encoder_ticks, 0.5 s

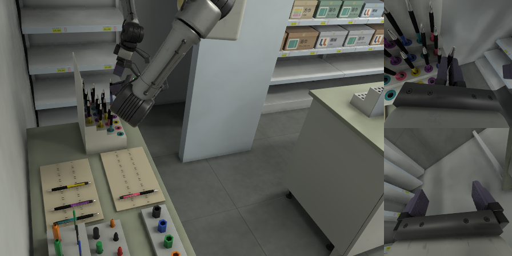R joints 64 48 -125 128 19 -71 114, 303 -220 143, 31 -4 -95, 13 99 0, 94. L joints 37 19 -113 111 -41 -96 -77, 316 -2 162, 93 -16 -34, -17 -99 0, 8. Torso joints 566. Base. Camera 249 1186 871, -17 -79 -59, -98 12 12
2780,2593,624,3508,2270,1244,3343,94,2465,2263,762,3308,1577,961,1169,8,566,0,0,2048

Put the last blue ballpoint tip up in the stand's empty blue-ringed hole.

2780,2593,623,3508,2270,1244,3343,94,2443,2254,757,3239,1562,996,1209,0,566,0,0,2048
